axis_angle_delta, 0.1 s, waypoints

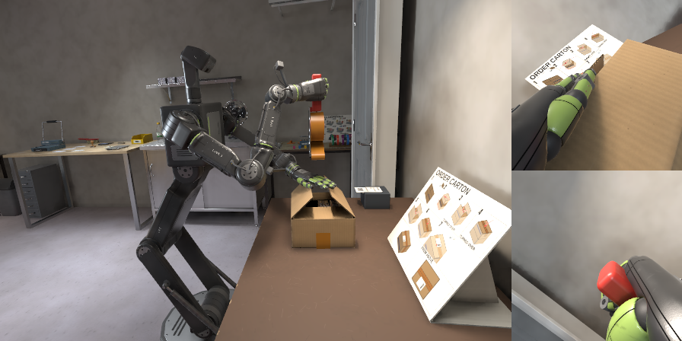R 552 -4 559, 37 93 3, 92 -38 11, 61, tips 16 -36 106, 19 41 65, 5 39 65, -10 33 62, -19 28 80. L 505 -90 127, 34 -32 -88, -65 60 -47, 29, tips 54 -105 73, 27 -144 97, 4 -154 102, -18 -144 98, -39 -121 88. Base. Camera 521 -1234 528, -20 95 -23, 98 19 -7

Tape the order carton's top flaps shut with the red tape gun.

right position: -0.4 4.6 -1.2; rotation: 0.99 0.09 0.10 0.8; gripper: 6.4; thumb: 0.1 0.0 0.1; index: 0.1 0.3 -0.5; middle: 0.0 0.4 -0.3; ring: -0.1 0.3 -0.5; little: 0.3 0.0 0.0
left position: -0.6 0.1 -3.1; rotation: -0.25 0.97 -0.03 0.2; gripper: 3.0; thumb: 0.0 0.1 0.1; index: 0.0 0.0 0.0; middle: 0.0 -0.1 -0.1; ring: 0.0 0.0 0.0; little: -0.1 -0.2 -0.3
base: 0.0 0.0 0.0
